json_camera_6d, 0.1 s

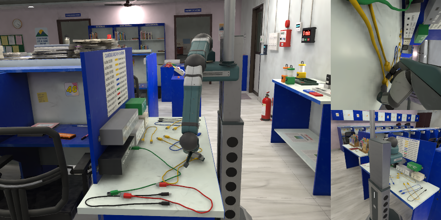R 163 230 1301, 65 54 53, -52 -19 83, 9, tips 17 30 106, 18 64 108, 6 44 74. Base. Camera 546, -3 -97 -24
{"arm": {"position": [0.163, 0.230, 1.301], "rotation": [-0.556, 0.817, -0.155, -0.519, -0.195, 0.832], "gripper": 0.009, "thumb": [0.017, 0.030, 0.106], "index": [0.018, 0.064, 0.108], "middle": [0.006, 0.044, 0.074]}, "base": [0.000, 0.000, 0.000]}

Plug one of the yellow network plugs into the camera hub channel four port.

{"arm": {"position": [0.163, 0.230, 1.301], "rotation": [-0.556, 0.817, -0.155, -0.518, -0.194, 0.833], "gripper": 0.004, "thumb": [0.017, 0.033, 0.106], "index": [0.019, 0.059, 0.108], "middle": [0.006, 0.044, 0.074]}, "base": [0.000, 0.000, 0.000]}
